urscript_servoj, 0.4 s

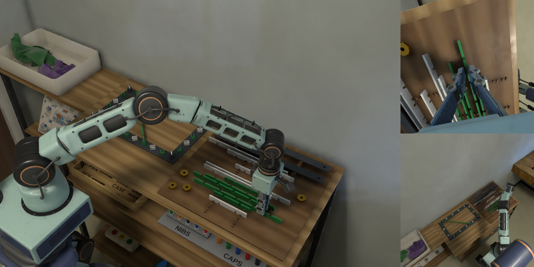R joints 40 63 -28 56 27 67 -156, 431 -520 48, 0 0 -100, -100 -2 0, 12. Torso joints 331. Base. Camera -388 -826 1147, 61 41 -67, 55 -83 0
servoj([0.6923, 1.1029, -0.4925, 0.9812, 0.4769, 1.1607, -2.7211])
rq_move(233)
set_torso([0.331])
set_base([0.000, 0.000, 0.0000])

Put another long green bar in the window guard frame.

servoj([0.6799, 1.1229, -0.5216, 0.9847, 0.5127, 1.1515, -2.7376])
rq_move(255)
